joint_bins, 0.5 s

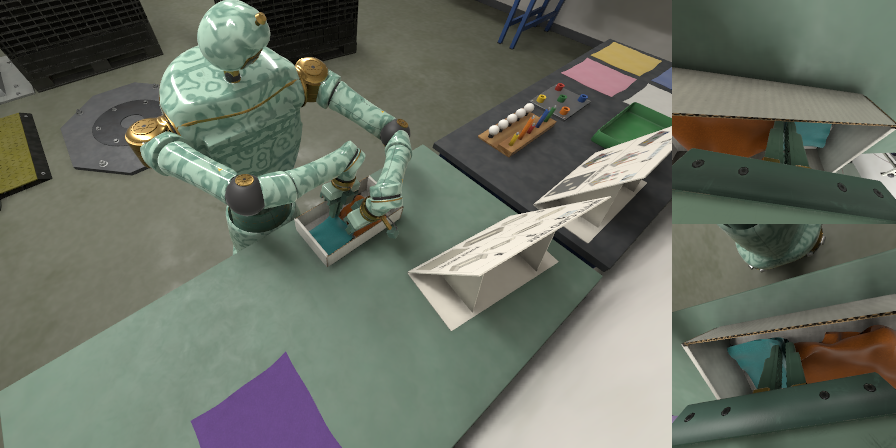R joints 105 -14 -99 80 131 -115 132, 414 102 43, 0 -22 -97, 1 97 -22, 7. L joints 83 29 -69 89 138 -124 -80, 495 105 42, -33 -21 -92, 1 -97 22, 4. Torso joints 214. Base. Camera 872 -249 818, -45 35 -82, 61 79 0

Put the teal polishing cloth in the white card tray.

124 122 124 118 127 127 125 19 122 130 131 128 123 131 122 0 128 128 128 128
